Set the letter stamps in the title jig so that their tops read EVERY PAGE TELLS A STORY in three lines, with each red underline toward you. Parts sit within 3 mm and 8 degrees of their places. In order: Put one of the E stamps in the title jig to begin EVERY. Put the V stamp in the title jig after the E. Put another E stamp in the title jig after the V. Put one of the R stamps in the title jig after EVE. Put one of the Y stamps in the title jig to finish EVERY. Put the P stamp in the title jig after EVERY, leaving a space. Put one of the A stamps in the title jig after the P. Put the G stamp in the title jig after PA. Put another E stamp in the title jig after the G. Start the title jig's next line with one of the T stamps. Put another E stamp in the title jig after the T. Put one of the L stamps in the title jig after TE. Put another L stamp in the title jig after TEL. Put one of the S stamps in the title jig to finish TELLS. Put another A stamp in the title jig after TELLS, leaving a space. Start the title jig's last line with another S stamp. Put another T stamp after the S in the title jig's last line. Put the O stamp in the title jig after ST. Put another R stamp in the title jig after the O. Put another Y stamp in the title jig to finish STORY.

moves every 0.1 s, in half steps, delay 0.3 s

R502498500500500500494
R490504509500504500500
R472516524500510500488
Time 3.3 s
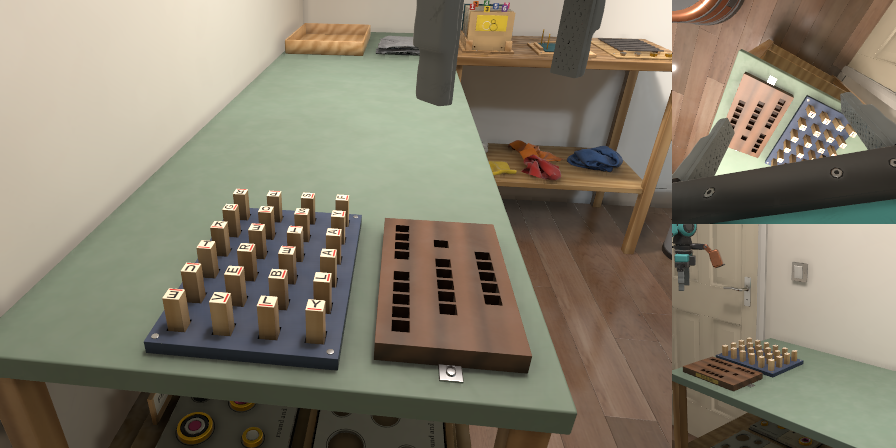C529 R526519331500600500417500445110

R442532545500518500500
R416550565500526500489
R398562578500532500500
R391570583500536500488
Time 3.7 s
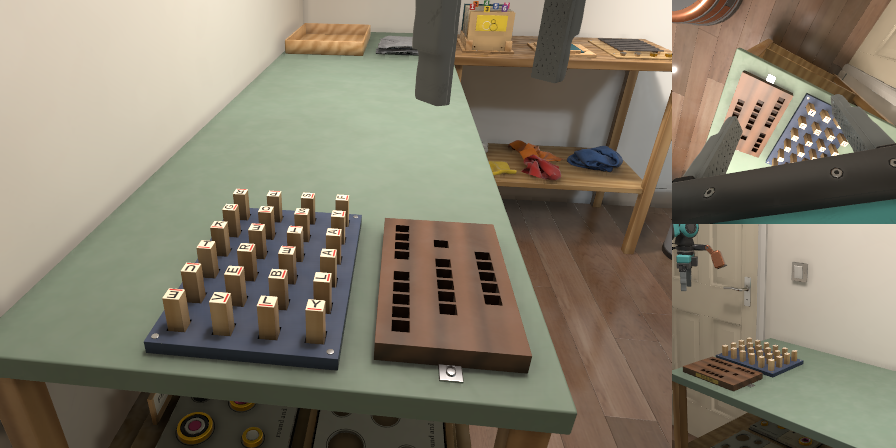C529 R522522333500600500414500448092

R390572585500536500500
R390576585502536502489
R393582583502536502500
R395586582502536502489
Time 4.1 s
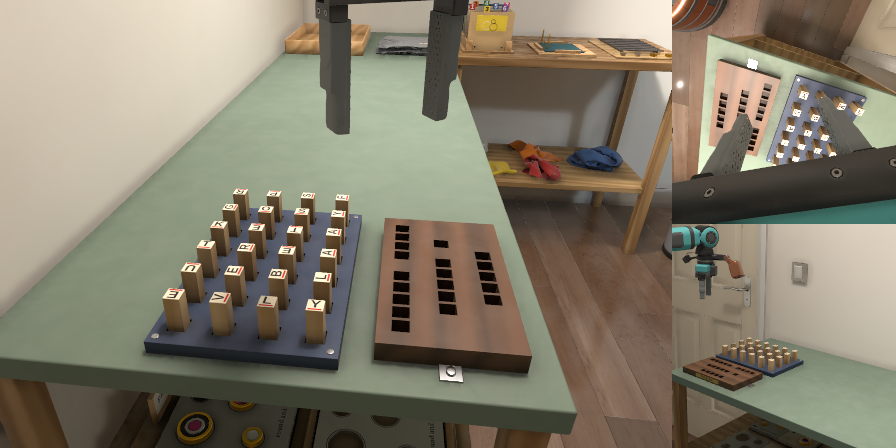C529 R505532346501600500406500465069

R400594578500536500500
R404600575500536500488
R412612566500536500500
R421622560502538502495
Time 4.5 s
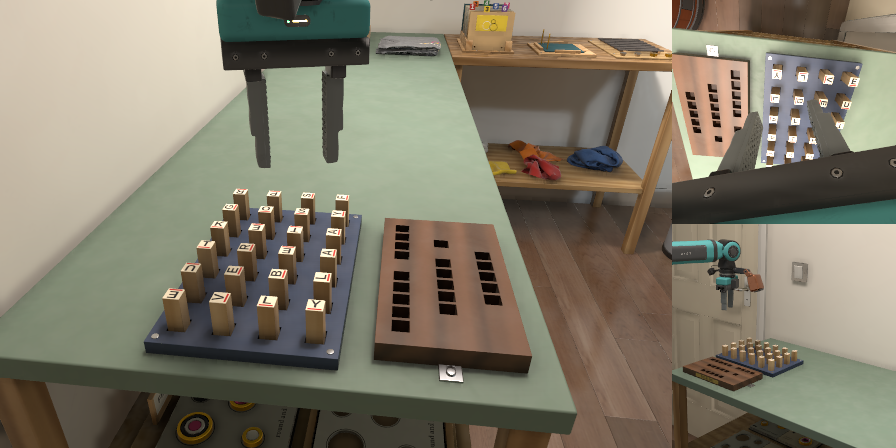C529 R487546359500600500401500484047

R442618545502534502500
R464600531502526502500
R483568515500518500500
R495536505
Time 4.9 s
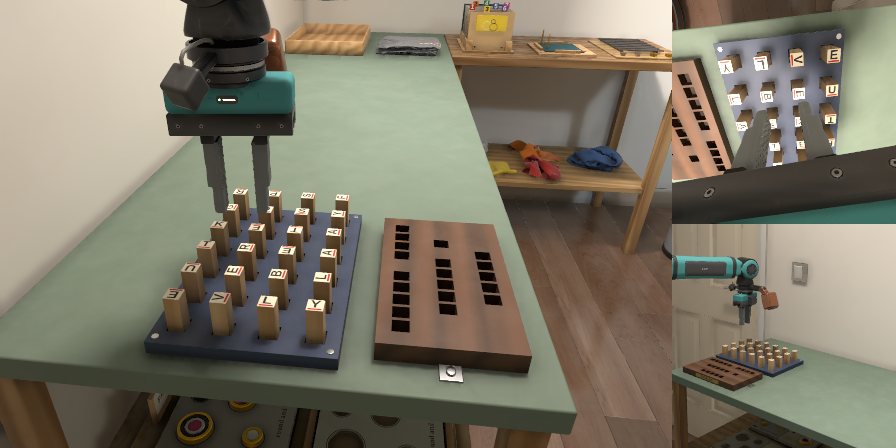C529 R474565370500600500400500505030

R500514500500504500500
hold
hold
R502496500
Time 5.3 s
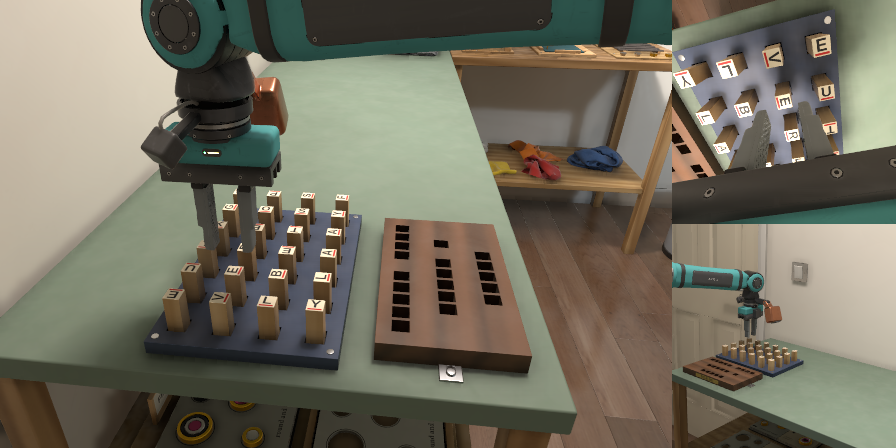C529 R472574371500600500401500512030

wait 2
R504494501
R504492499
hold
R504494499
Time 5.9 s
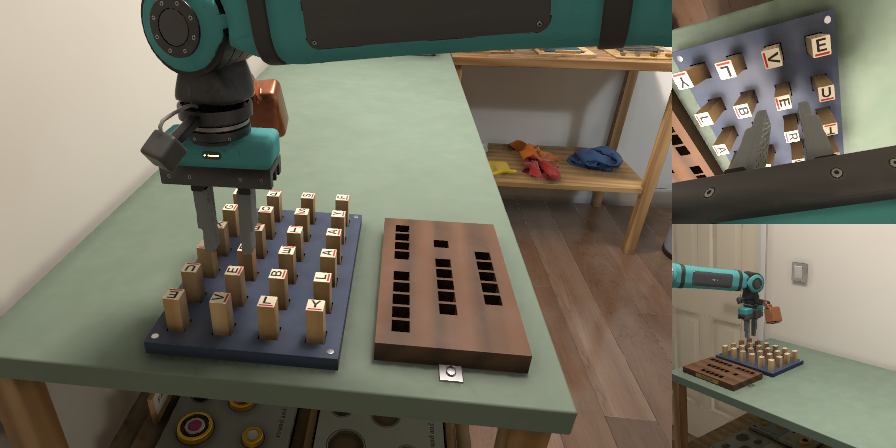C529 R471574372500600500401500512030

hold
hold
R502532498
R500564498
R500574498
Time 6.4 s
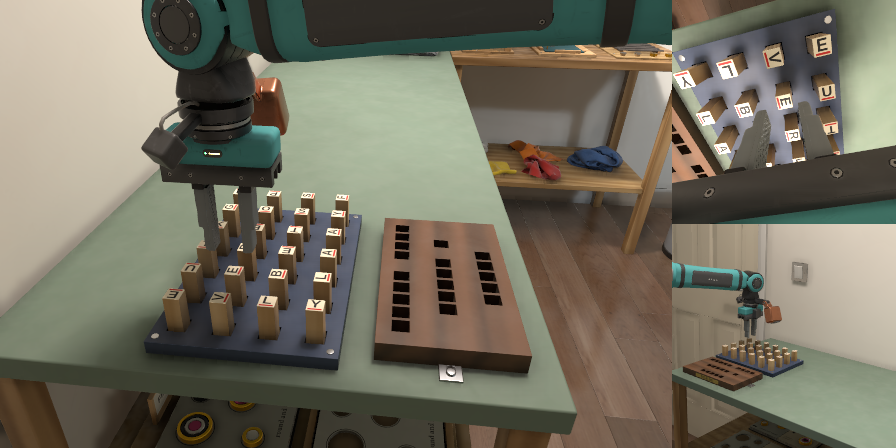C529 R472574371500600500401500512030

R500558498
R502532498
hold
hold
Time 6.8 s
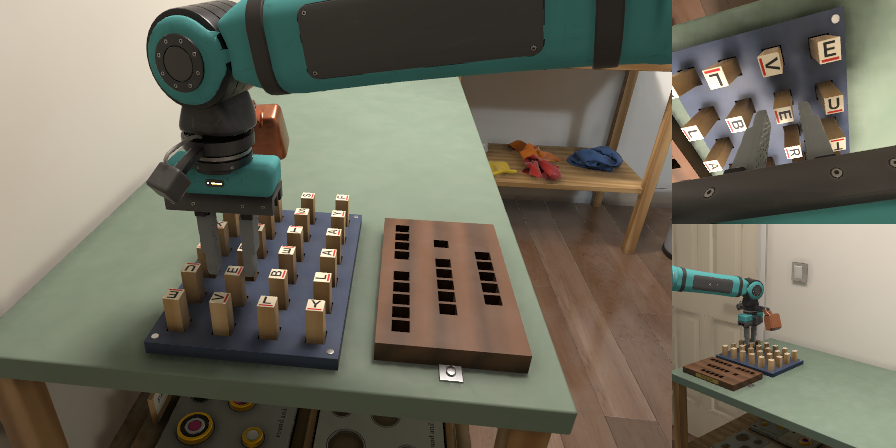C529 R471584371500600500401500512030

hold
hold
R504498501500500500470
hold
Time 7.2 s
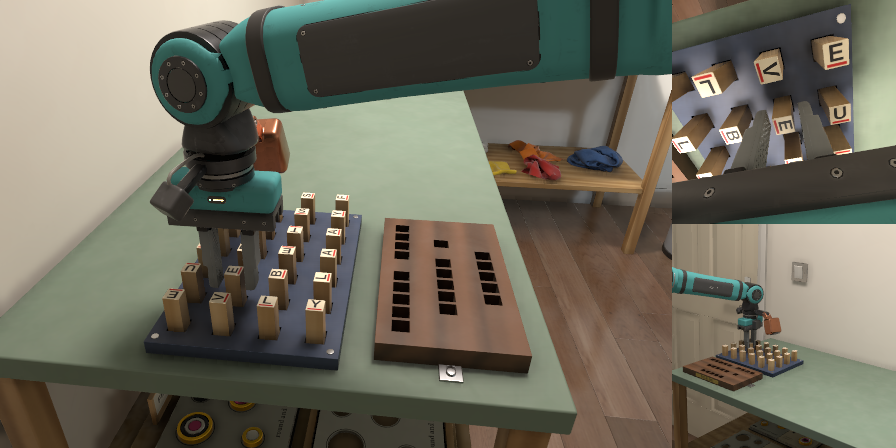C529 R472586371500600500401500512030

hold
R502496500
R502492500
R502470500
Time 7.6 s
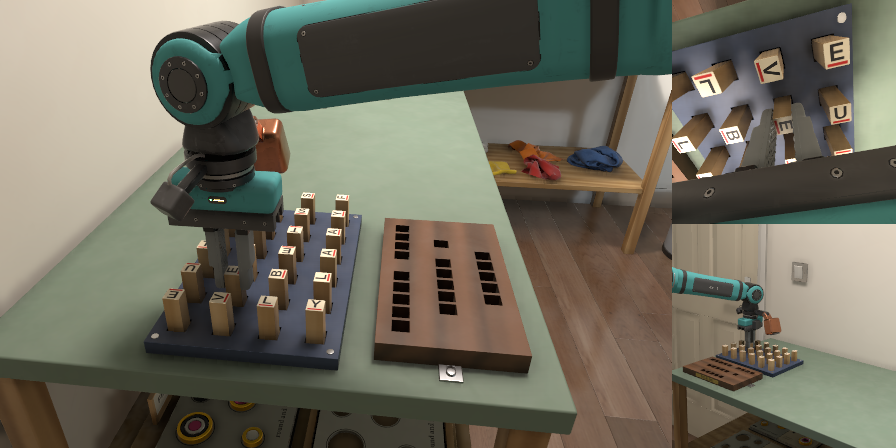C529 R472586371500600500401500512017

R504444499
R511418496
R521406493
R551414484
R585432476
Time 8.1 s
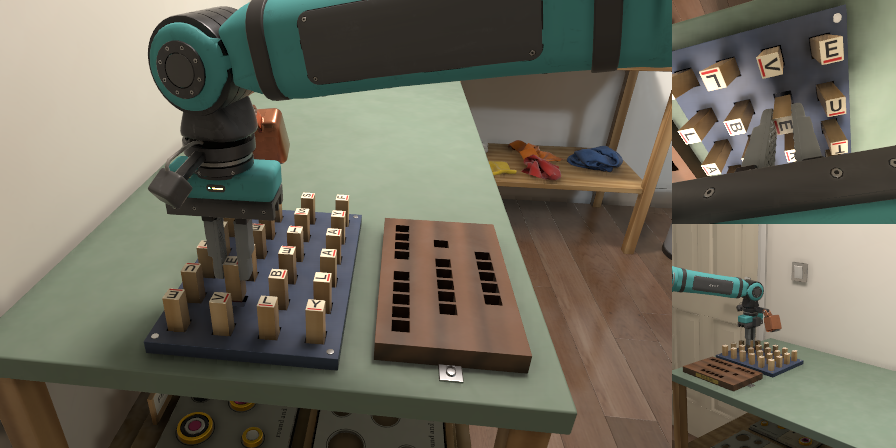C529 R472580371500600500401500512017

R624456464
R651476457
R668488451
R673496450
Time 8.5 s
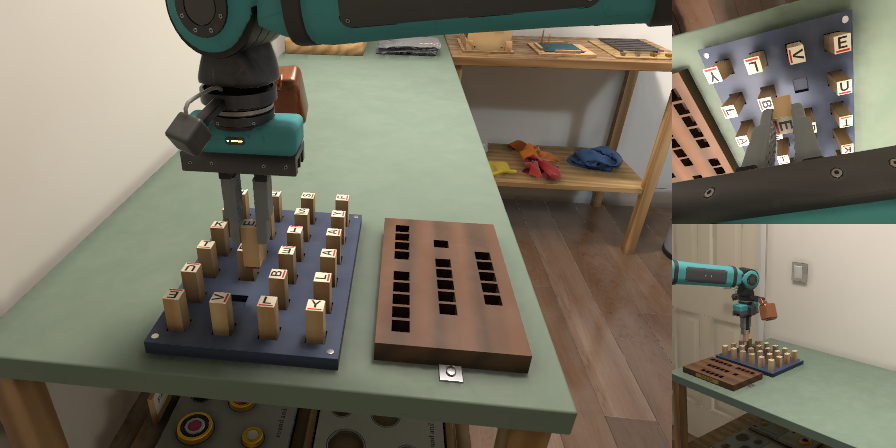C529 R483568368500600500401500512017

R649502456
R617508465
R572510480
hold
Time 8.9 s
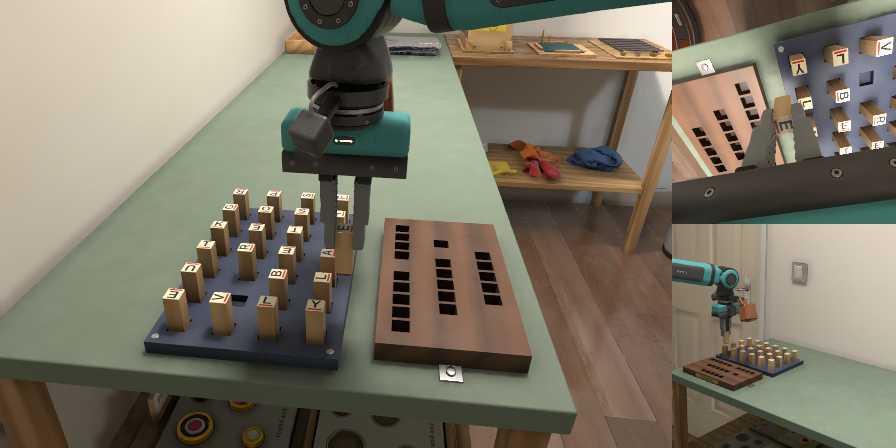C529 R509567360500600500401500512017

hold
hold
hold
hold
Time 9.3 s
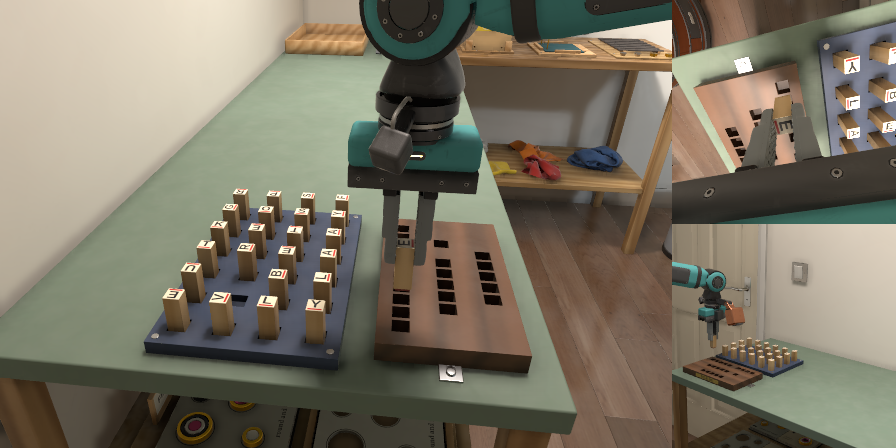C529 R517569358500600500401500512017

hold
R502530498
R502562498
R502580498
R502576498
R502560498
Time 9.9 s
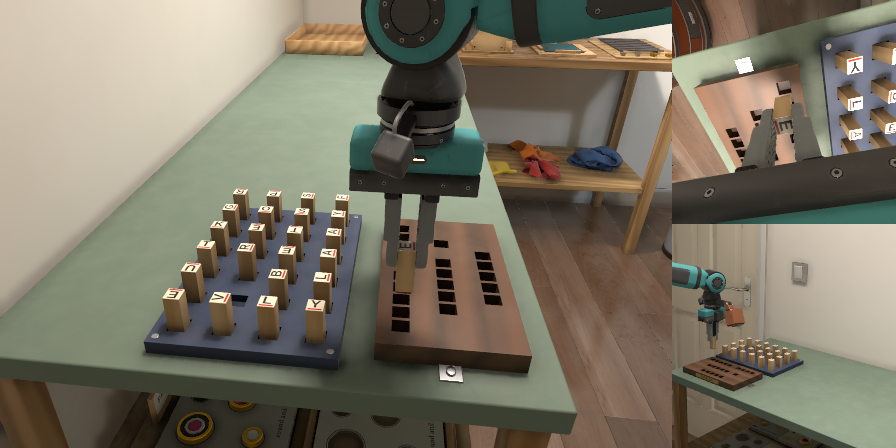C529 R517573358500600500401500512017

R502546498
R502528500
hold
hold
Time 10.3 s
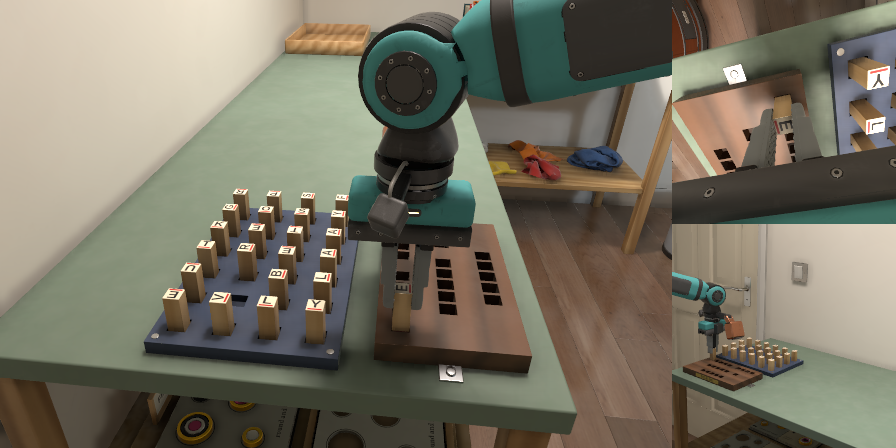C529 R517584358500600500401500512017

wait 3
R502498498
R502500498
hold
hold
R502500498500500500513
hold
hold
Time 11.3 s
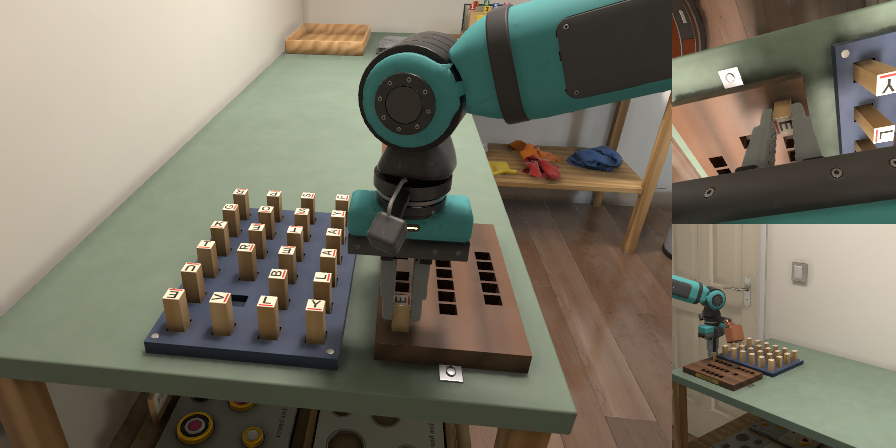C529 R517586358500600500401500512017

hold
R504482501
R504456501
R490438500
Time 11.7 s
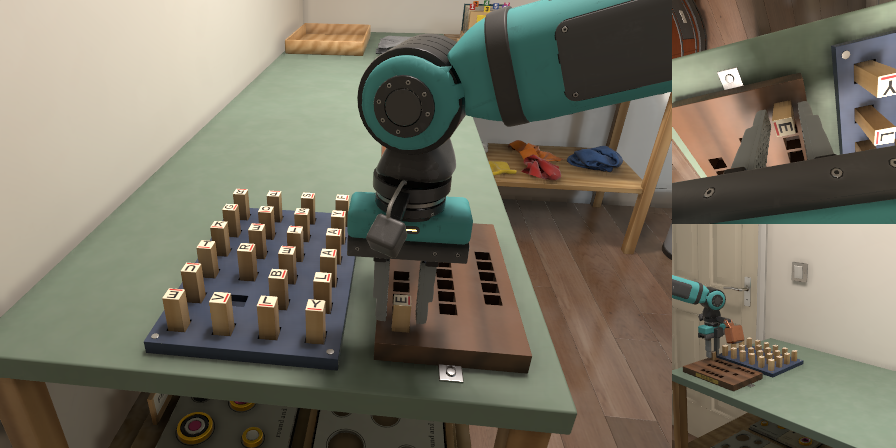C529 R517586358500600500401500512030

R465436500
R429448500
R394464500
R372478501
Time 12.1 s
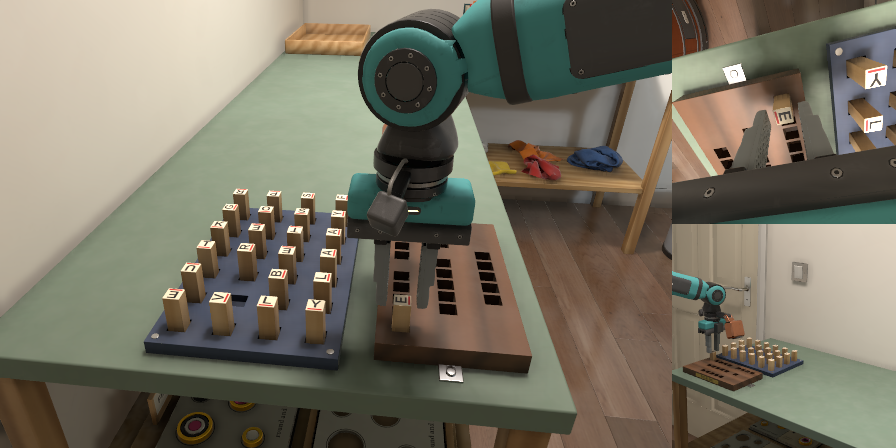C529 R516579358500600500401500512030

R360488501
R356494502
R356498502
R368504502
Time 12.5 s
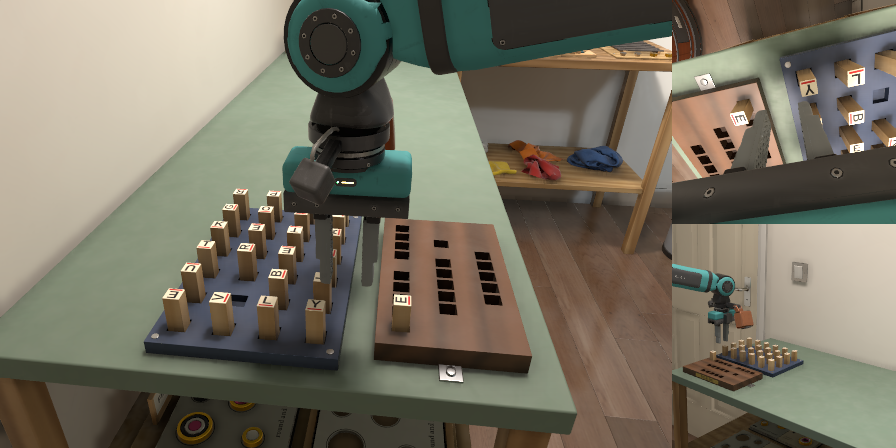C529 R500575358501600500401501512030

R392512500
R427528502
R462544500
R484554499
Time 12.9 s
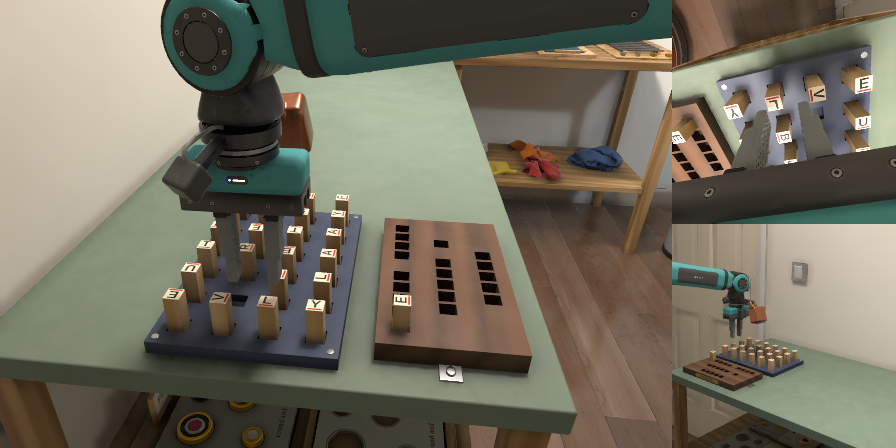C529 R475575359501600500401501512030

R496550499
R500538500
hold
hold
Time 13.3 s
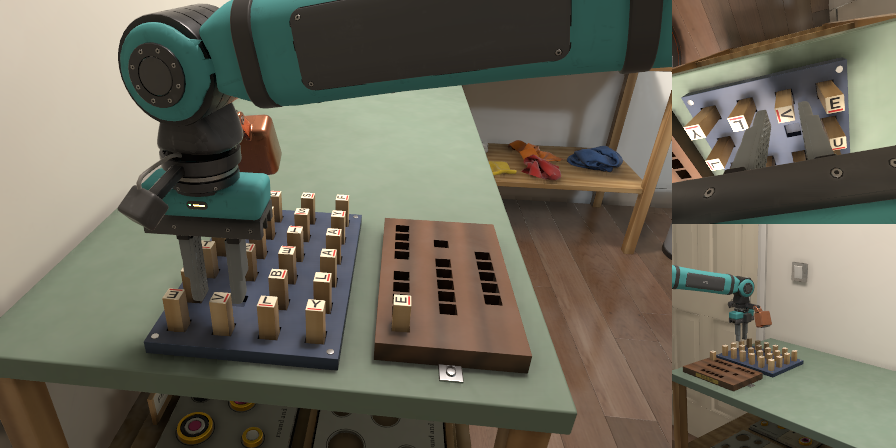C529 R470583359501600500401501512030

hold
hold
R504496499500500502470
hold
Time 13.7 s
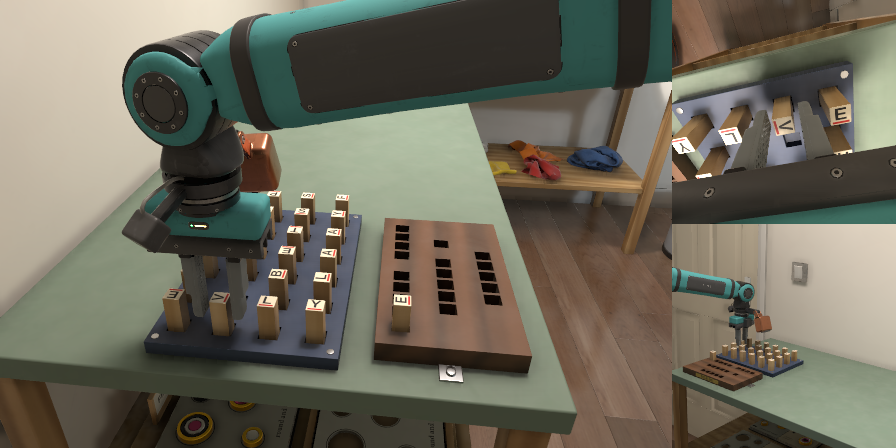C529 R470586359500600500401500512030

hold
R502496498500500500500
R500494500
R500472500
R504444501
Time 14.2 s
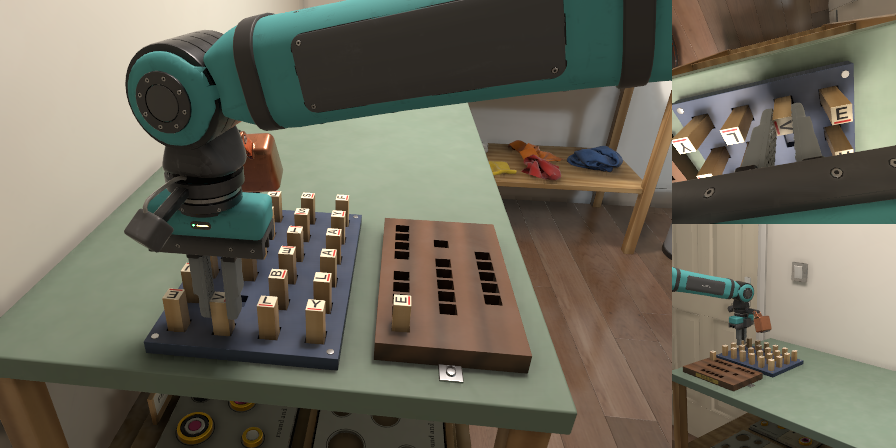C529 R470586359500600500401500512017

R512418500
R522406500
R544416503
R568436505
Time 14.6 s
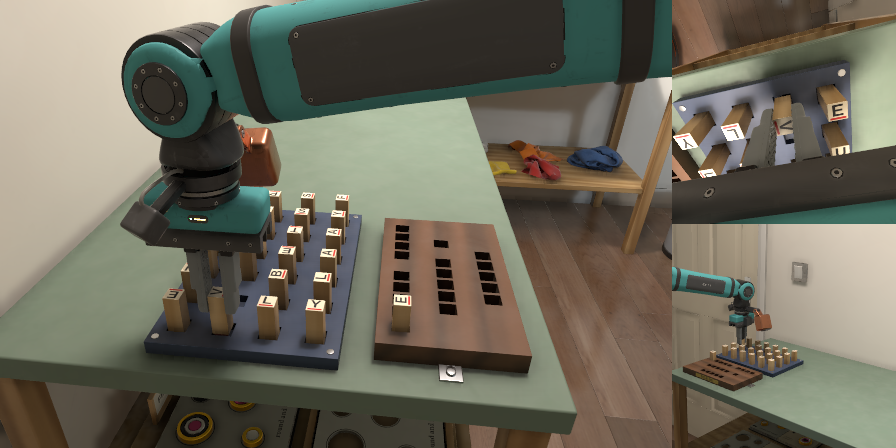C529 R470582359500600500401500512017

R600458511
R622478512
R635488515
R642494514
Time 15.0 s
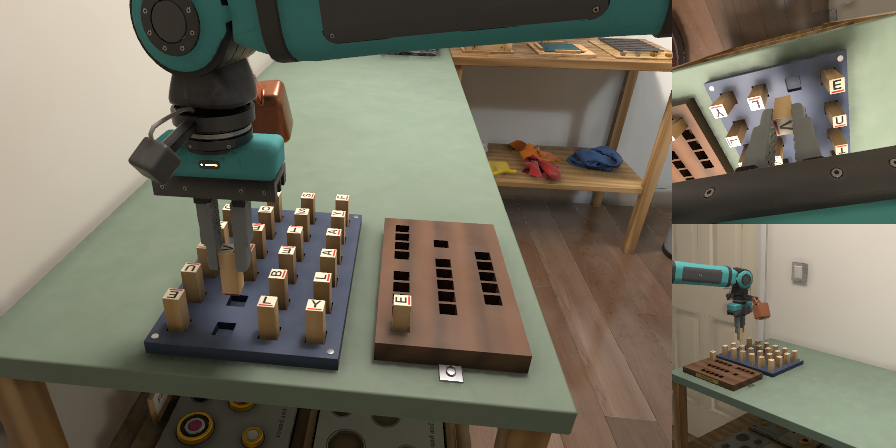C529 R477569359500600500401500512017

R644496514
R640498513
R620504510
R594508508
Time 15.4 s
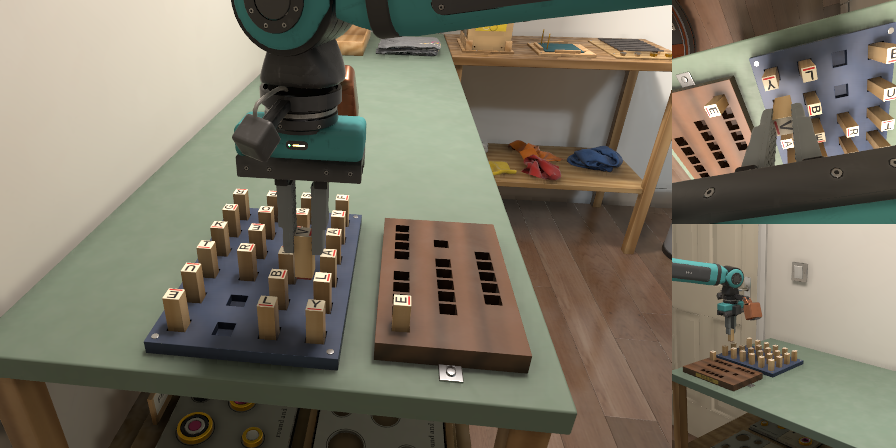C529 R498568362500600500401500512017

R558508504
hold
hold
hold
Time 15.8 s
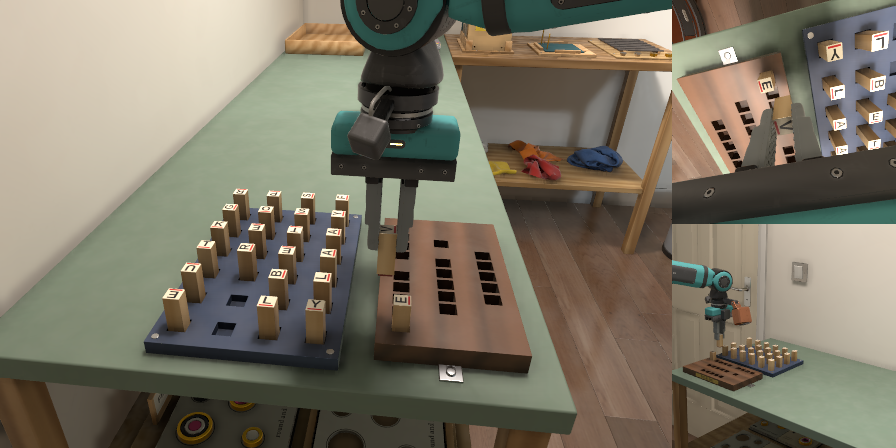C529 R516569363500600500401500512017

hold
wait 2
R502532500
R502564500
R502582500
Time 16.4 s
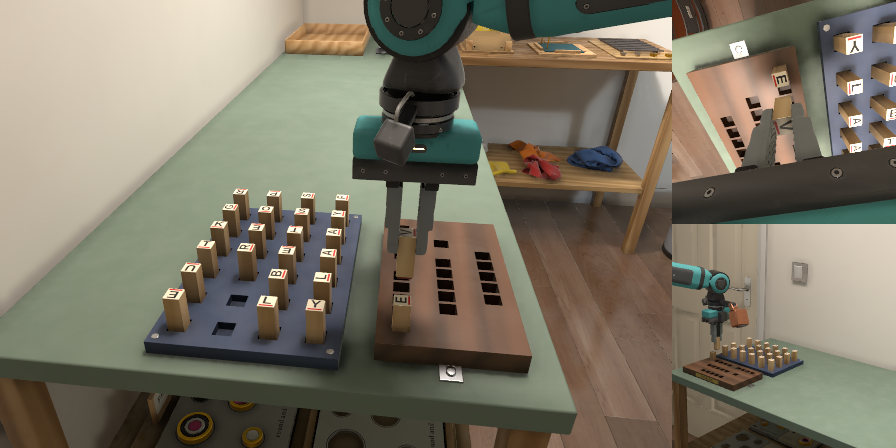C529 R518569364500600500401500512017

R502576500
R502558498
R502544498
R502526498
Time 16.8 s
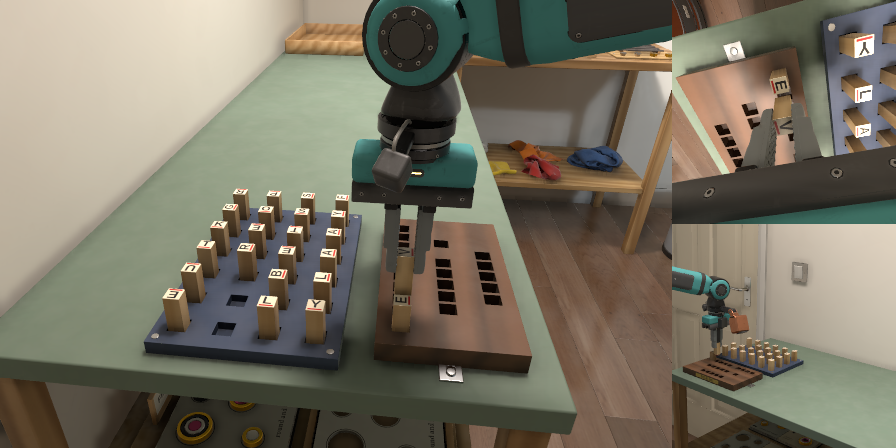C529 R518579364500600500401500512017

hold
R504504501
hold
hold
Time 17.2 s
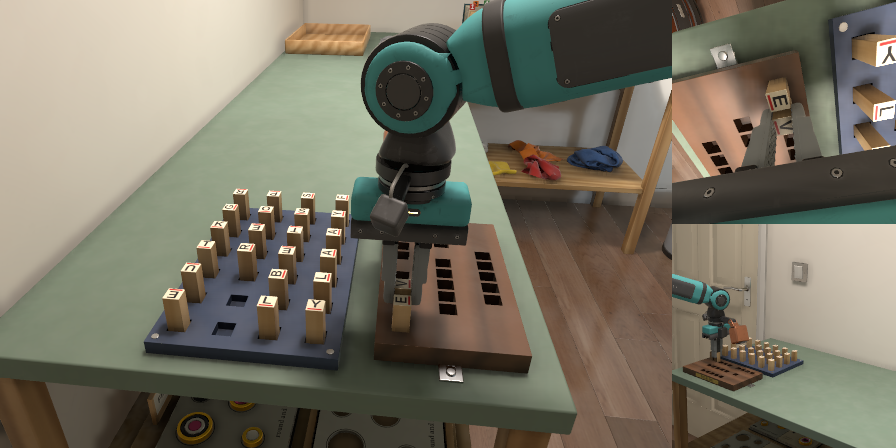C529 R518586364500600500401500512017

R502498500500500500513
hold
hold
hold
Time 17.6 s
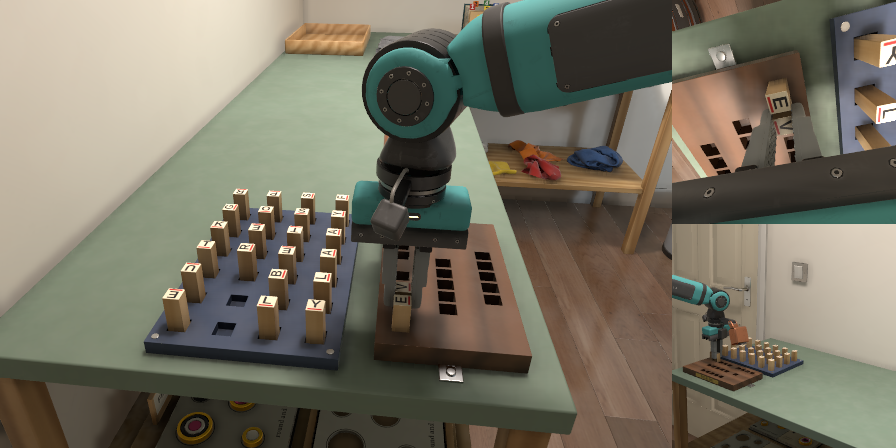C529 R518586364500600500401500512017

R502482498
R502456498
R493438505500486500500
R477434514500464500500
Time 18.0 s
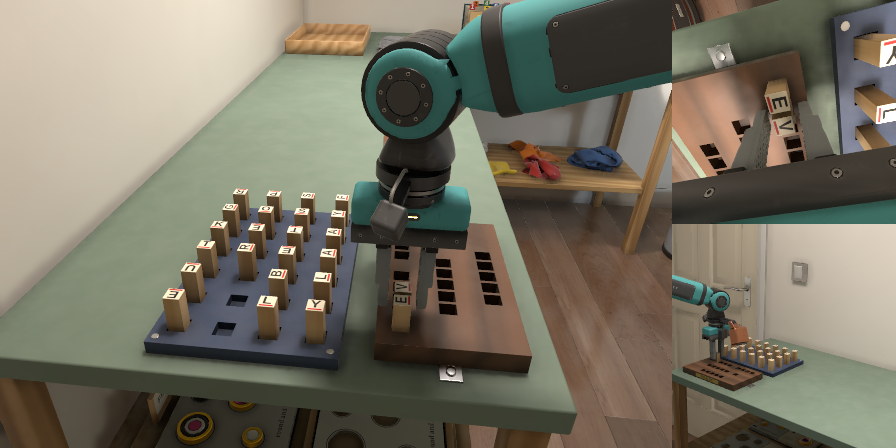C529 R518586364500600500401500512030

R453448529500432500500
R428464541500400500500
R412478550500378500500
R404488555500366500500
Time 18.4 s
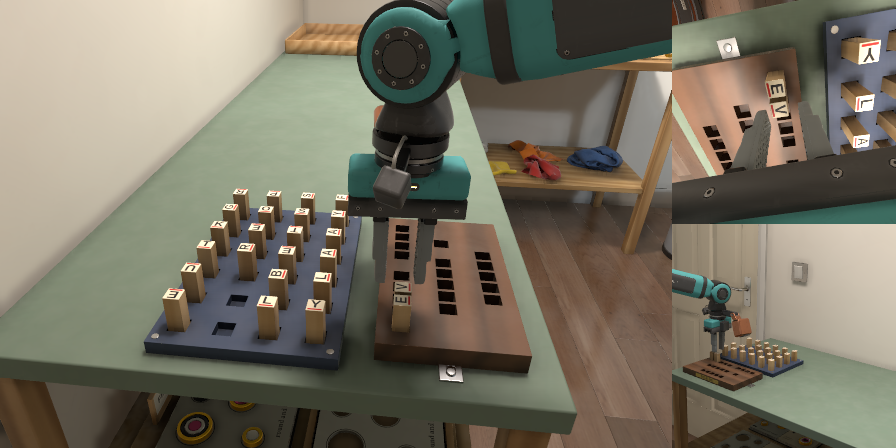C529 R515577365500600500400500496030

R401494556500360502500
R401496556500358502500
R412502552500370502500
R428512543500394502500
